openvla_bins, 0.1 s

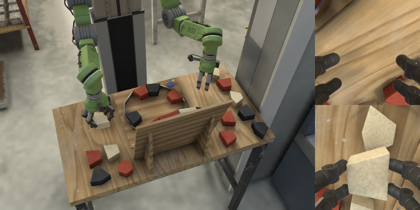R -239 59 1344, 0 65 76, 84 -42 35, 47, tips 18 -31 146, 18 32 146, -18 32 146, -18 -31 146. L 219 -109 1488, -1 64 77, 30 -73 61, 70, tips 18 43 146, 18 -43 146, -18 -43 146, -18 43 146. Base. Camera 1161, 0 -64 -77

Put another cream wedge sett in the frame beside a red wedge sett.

146 117 136 128 122 121 64 128 128 128 128 128 128 128 128 128 128 128 128 148 123 132 129 114 111 142 128 128 128 128 128 128 128 128 128 128 128 128 128 128 128
